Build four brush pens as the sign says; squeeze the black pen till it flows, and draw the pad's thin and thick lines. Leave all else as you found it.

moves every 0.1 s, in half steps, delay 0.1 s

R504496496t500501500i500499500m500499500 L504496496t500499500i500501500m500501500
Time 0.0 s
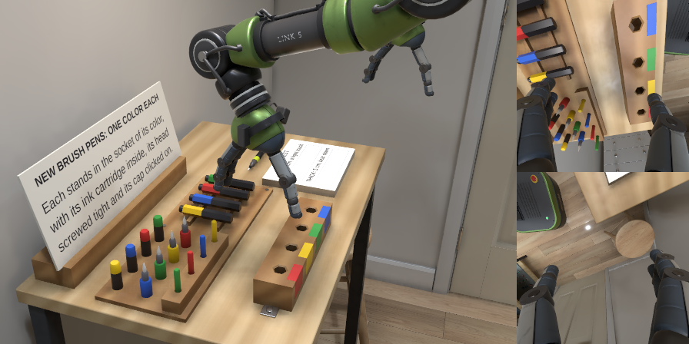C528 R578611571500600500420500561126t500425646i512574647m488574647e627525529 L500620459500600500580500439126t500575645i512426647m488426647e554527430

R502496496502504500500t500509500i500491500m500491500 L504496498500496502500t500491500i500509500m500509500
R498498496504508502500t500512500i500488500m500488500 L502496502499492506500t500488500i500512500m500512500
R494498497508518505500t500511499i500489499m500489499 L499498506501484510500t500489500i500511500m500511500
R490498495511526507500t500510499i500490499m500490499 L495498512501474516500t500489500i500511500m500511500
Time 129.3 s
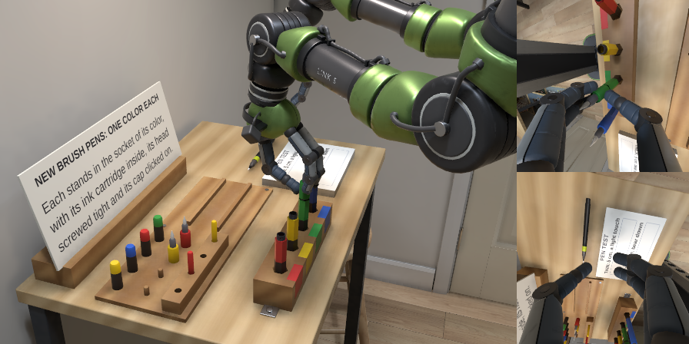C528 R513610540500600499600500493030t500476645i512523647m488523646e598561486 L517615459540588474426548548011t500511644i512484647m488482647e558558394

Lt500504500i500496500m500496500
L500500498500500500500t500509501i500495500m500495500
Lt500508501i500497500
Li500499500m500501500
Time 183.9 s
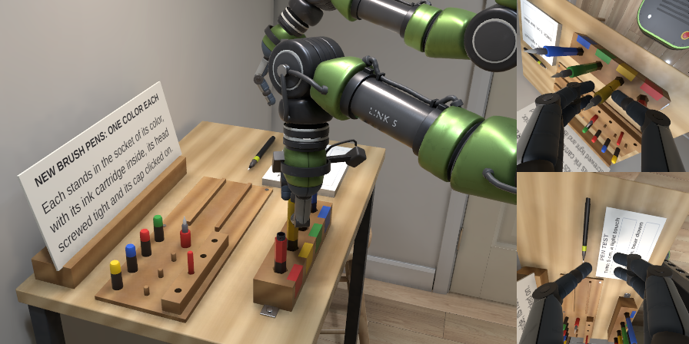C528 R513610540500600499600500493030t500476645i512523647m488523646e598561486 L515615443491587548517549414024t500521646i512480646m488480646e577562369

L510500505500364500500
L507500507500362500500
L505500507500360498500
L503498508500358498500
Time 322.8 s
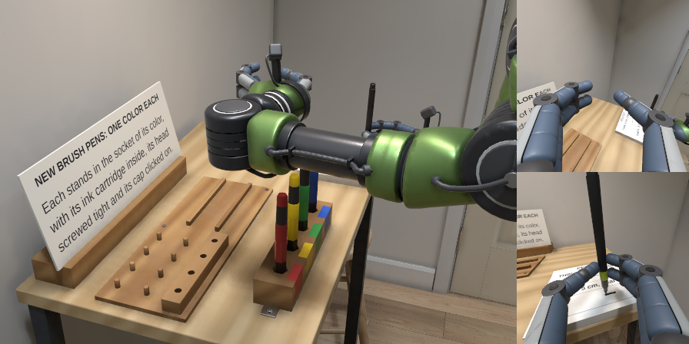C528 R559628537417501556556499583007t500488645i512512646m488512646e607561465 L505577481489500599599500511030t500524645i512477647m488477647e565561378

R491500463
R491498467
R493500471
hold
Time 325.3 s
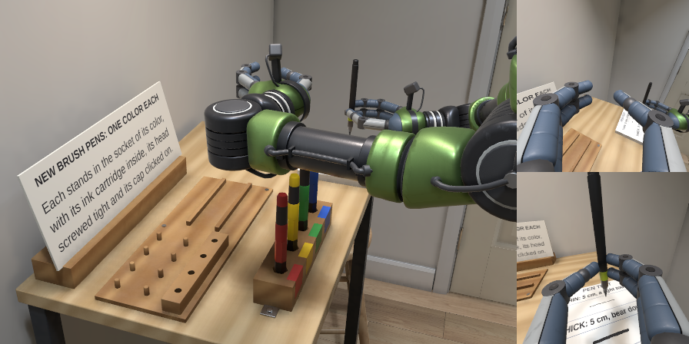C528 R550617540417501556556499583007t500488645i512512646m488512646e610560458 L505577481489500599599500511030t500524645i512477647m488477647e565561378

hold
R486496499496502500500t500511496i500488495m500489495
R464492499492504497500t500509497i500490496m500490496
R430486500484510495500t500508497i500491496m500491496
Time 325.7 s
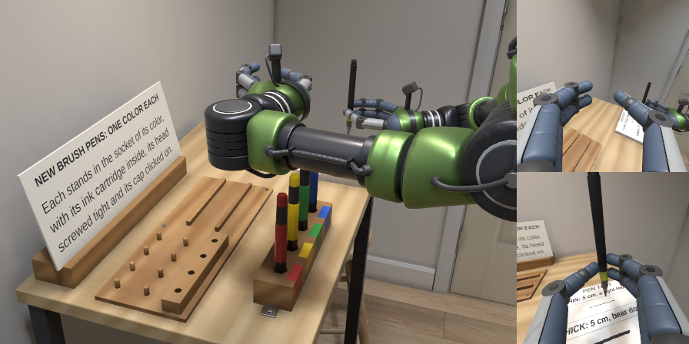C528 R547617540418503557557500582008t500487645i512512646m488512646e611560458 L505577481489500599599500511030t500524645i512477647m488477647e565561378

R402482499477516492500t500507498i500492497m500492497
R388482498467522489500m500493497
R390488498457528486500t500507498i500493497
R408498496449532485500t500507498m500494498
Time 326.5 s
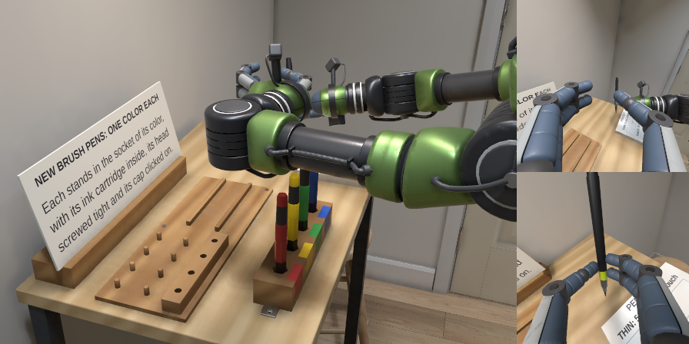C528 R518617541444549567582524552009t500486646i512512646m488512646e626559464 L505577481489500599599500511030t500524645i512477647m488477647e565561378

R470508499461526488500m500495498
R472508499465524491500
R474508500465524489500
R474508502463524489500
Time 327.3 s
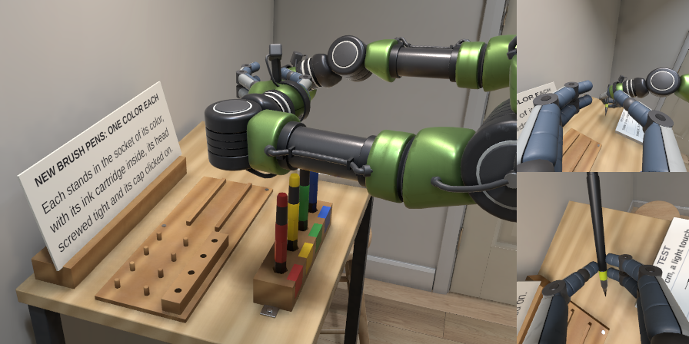C528 R507622541473584546596525511009t500486646i512512646m488512646e612562475 L505577481489500599599500511030t500524645i512477647m488477647e565562378

R463526505443538481500
R465538505443538481500
R474558504445536481500
R484572503449534483500
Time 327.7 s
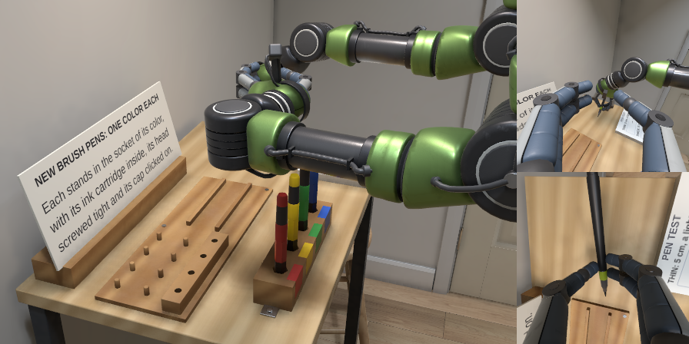C528 R501630542492598518598511482009t500486646i512512646m488512646e596561485 L504577481489500599599500511030t500524645i512477647m488477647e565562378

R494570501461526488500
R500558500475516492500
R502540498
R502524498496502500500
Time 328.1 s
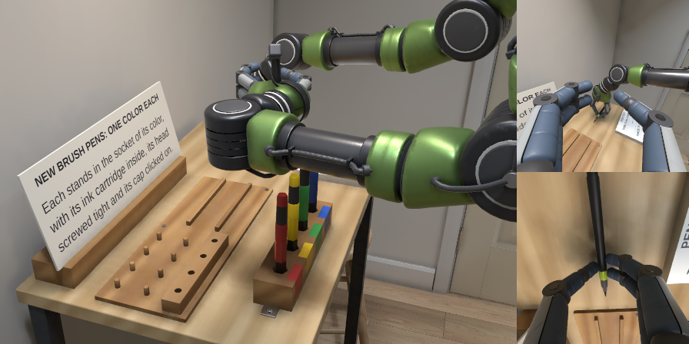C528 R500641542500600500595500469009t500486646i512512646m488512646e586558492 L505577481489500599599500511030t500524645i512477647m488477647e565562378

hold
hold
hold
R502504498i500495498
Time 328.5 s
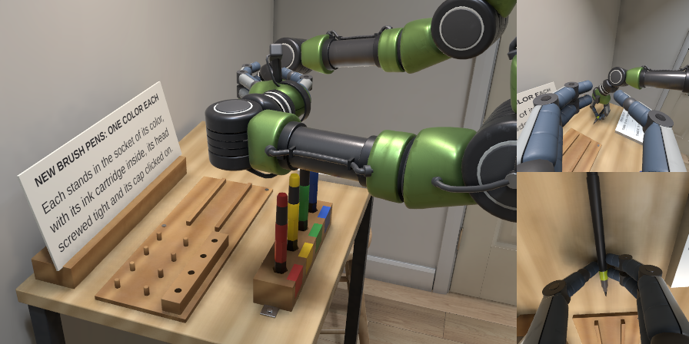C528 R500642542499600499595500468009t500487646i512512646m488512646e586558492 L505577481489500599599500511030t500524645i512477647m488477647e565561378

Rt500503499i500497499m500498499
Rt500499500i500499500m500501500
Rt500498500i500501500m500501500
Rt500496500i500503500m500502500
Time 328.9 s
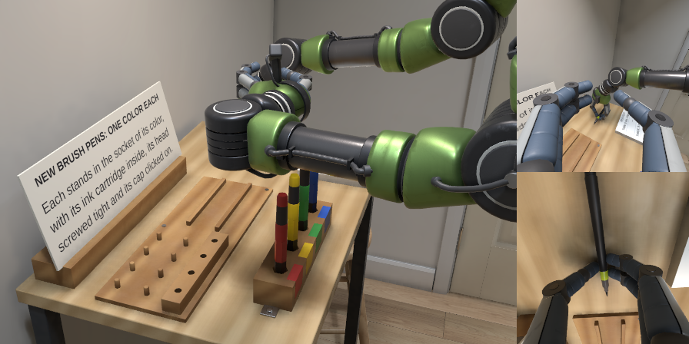C528 R500642542499600499595501468010t500486645i512513646m488514646e586558492 L505577481489500599599500511030t500524645i512477647m488477647e565561378

R502502498t500495501i500504500m500503500
Rt500496501i500504500
R502500498t500495501i500504501m500503500
R502498498
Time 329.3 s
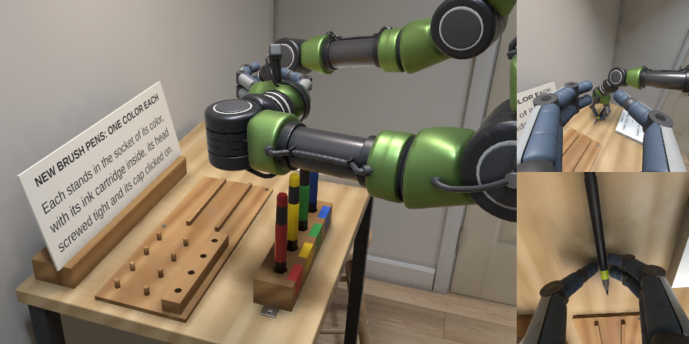C528 R500642541499600499595500468015t500484645i512516646m488517646e586558492 L505577481489500599599500511030t500524645i512477647m488477647e565562378

R502486498t500495501i500503501m500501500
R504470498t500496501m500499500
R512450501t500499500i500501500
R524436504500502500500t500501500i500499500
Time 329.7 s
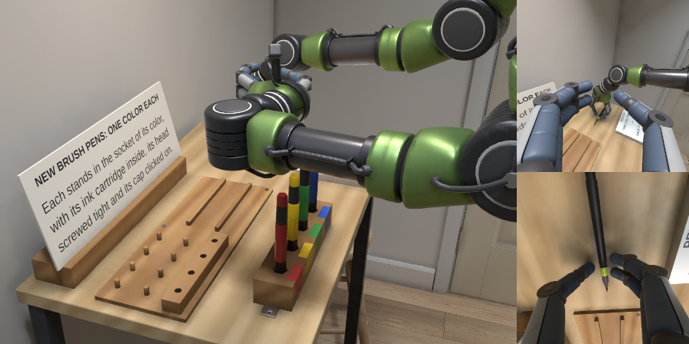C528 R500638542500600499595500468021t500479646i512518647m488517646e587559491 L504577481489500599599500511030t500524645i512477647m488477647e565562378

R553434511500504500500m500500501
R585442520500508500500
R610466526500514500500m500501500
R622486529500516500500
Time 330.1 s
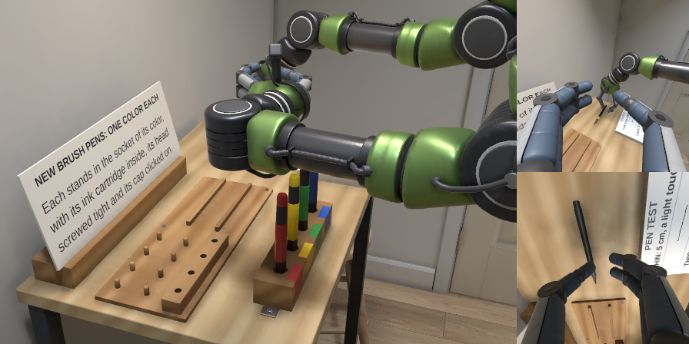C528 R513628545499600499593501464019t500481646i512517647m488517647e598561486 L505577481490500599599500510030t500524645i512477647m488477647e565562378

R628502530500518498500
R628506532500518498500
R628506530500520498500
R628506530502520498500
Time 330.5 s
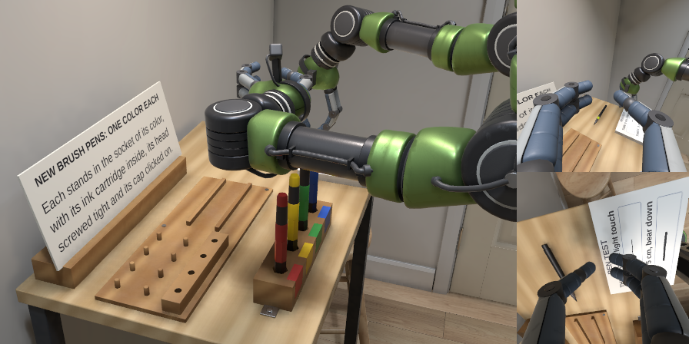C528 R536629551499600499588500453020t500481646i512517647m488518646e608562478 L505577481490500599599500510030t500524645i512477647m488477647e565562378

R628506530502518498500
R628506532502518498500
R626504531500518498500
R618504529500518498500
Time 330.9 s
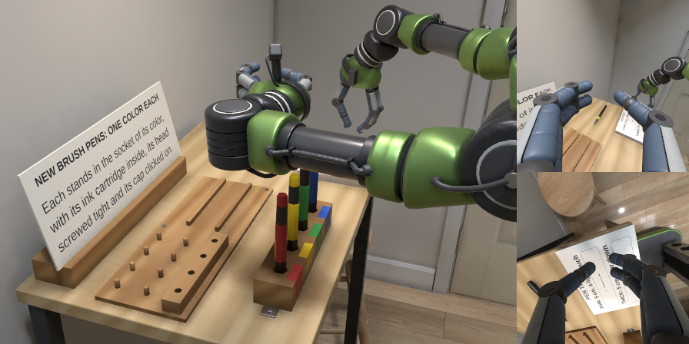C528 R559630557499600500582500443020t500481646i512517647m488518646e612562470 L505577481489500599599500511030t500524645i512477647m488477647e565561378

R594504522500514498500
R567504514500510498500
R537500507
hold
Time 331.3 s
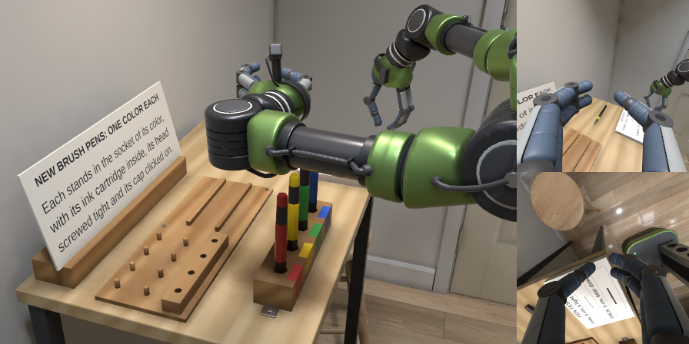C528 R573631560500600499578500437020t500481646i512517647m488518646e612561468 L505577481489500599599500511030t500524645i512477647m488477647e565561378

R504498500502500500500
hold
hold
hold
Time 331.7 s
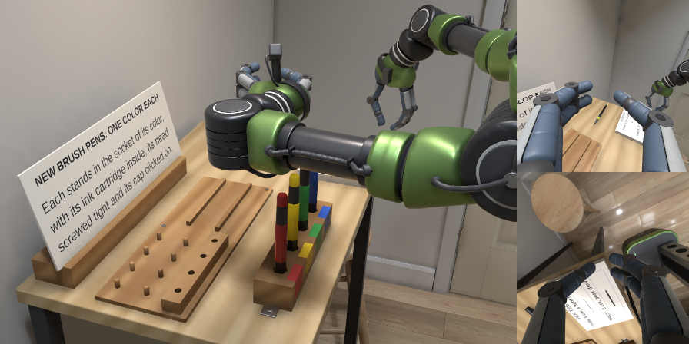C528 R573631560500600500578500437020t500481646i512517647m488518646e612561468 L505577481489500599599500511030t500524645i512477647m488477647e565561378

hold
R500514498
R500528498
R500546498
R498552496
R495544493
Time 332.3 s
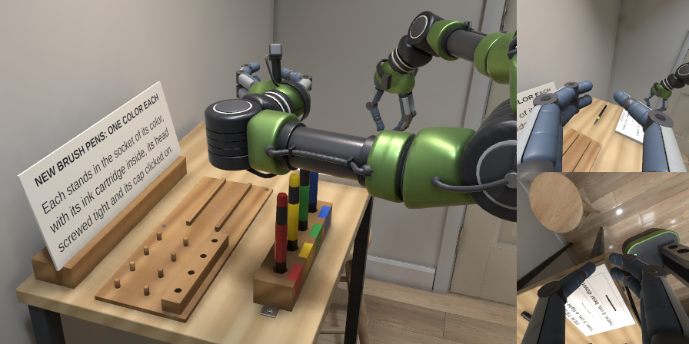C528 R573636560500600500578500437020t500481646i512517647m488518646e611562469 L505577481489500599599500511030t500524645i512477647m488477647e565561378

R489530491
R483514488
R479504488
R475500486
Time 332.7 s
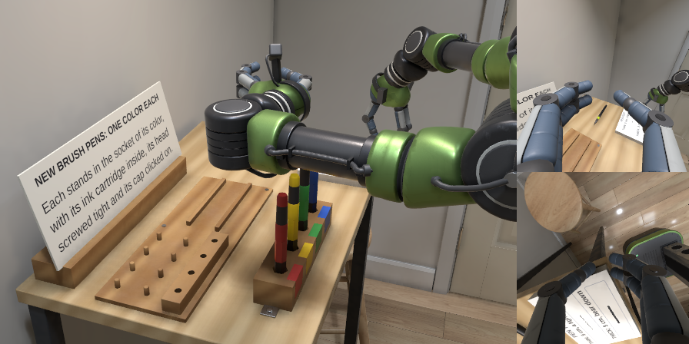C528 R571642559500600500578500437020t500481646i512517647m488518646e612562469 L505577481489500599599500511030t500524645i512477647m488477647e565561378

R473498484m500499500
R472498481t500501500
R471498483
R473500484m500498500
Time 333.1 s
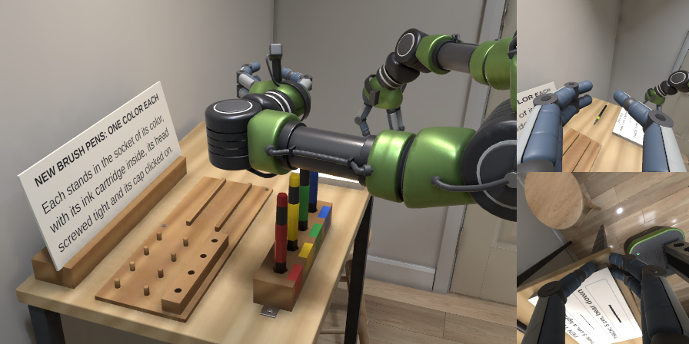C528 R567642557500600500578500437020t500481646i512517647m488519647e612562469 L505577481489500599599500511030t500524645i512477647m488477647e565561378

R479500486t500501499
R487498491
R494498495t500500499m500497499
hold
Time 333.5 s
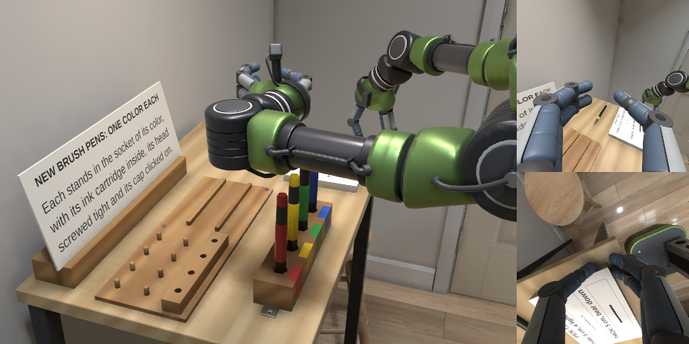C528 R562642555500600500578500437020t500481645i512517647m488519647e613562469 L505577481489500599599500511030t500524645i512477647m488477647e565561378

Rm500497499
Rm500497499
R502496498t500501500
R508488503
R516474505
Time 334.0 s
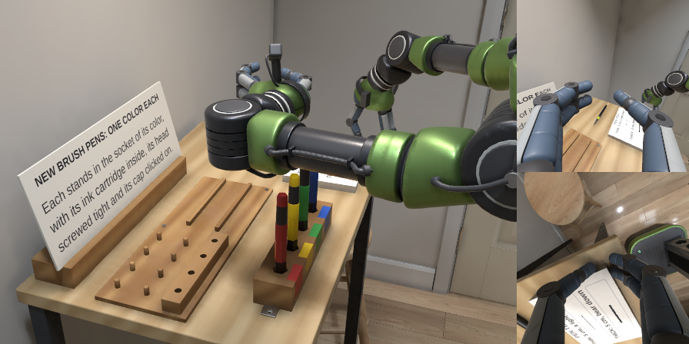C528 R562642555500600500578500437019t500481645i512517647m488517646e613562469 L505577481489500599599500511030t500524645i512477647m488477647e565561378

R519442508m500499500
R519412508m500501501
R519390508
R520388506m500501500
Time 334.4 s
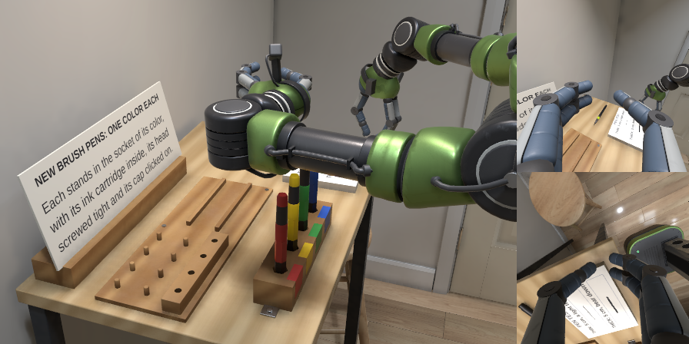C528 R565633556499600500578501437018t500482645i512517647m488516646e613561467 L505577481489500599599500511030t500524645i512477647m488477647e565561378

R516410505t500499501
R512436503
R506466503
R504484500
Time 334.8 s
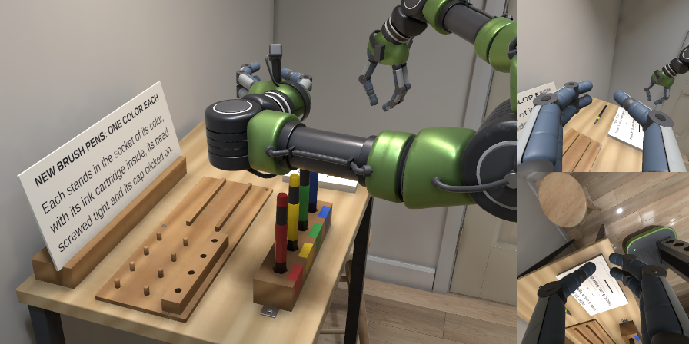C528 R568615557500600500578501437019t500481646i512517647m488517646e613561466 L505577481489500599599500511030t500524645i512477647m488477647e565561378

hold
hold
hold
hold
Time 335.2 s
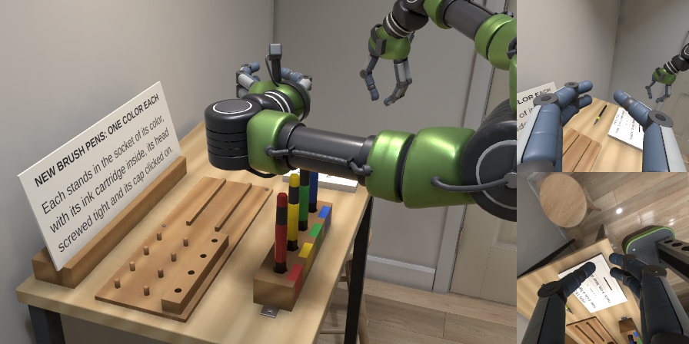C528 R568614558500600500578500437019t500481646i512517647m488517646e613561466 L505577481489500599599500511030t500524645i512477647m488477647e565561378

hold
hold
hold
hold
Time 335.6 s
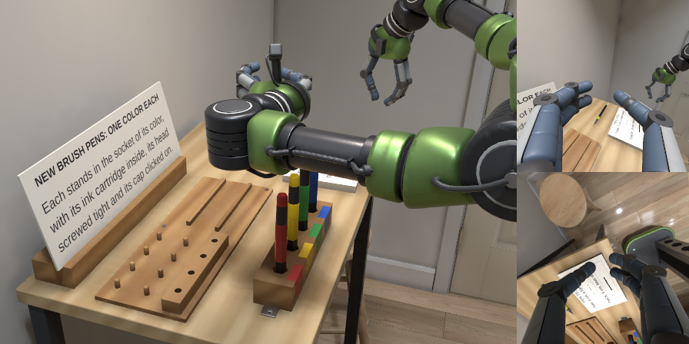C528 R568614558500600500578500437019t500481646i512517647m488517646e613561466 L505577481489500599599500511030t500524645i512477647m488477647e565561378

hold
hold
hold
hold
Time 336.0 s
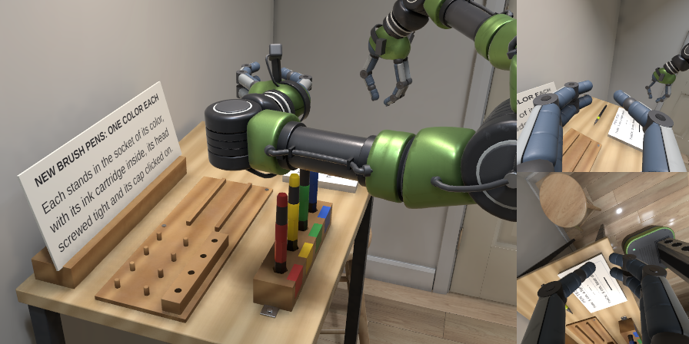C528 R568614558500600500578500437019t500481646i512517647m488517646e613561466 L505577481489500599599500511030t500524645i512477647m488477647e565561378

done
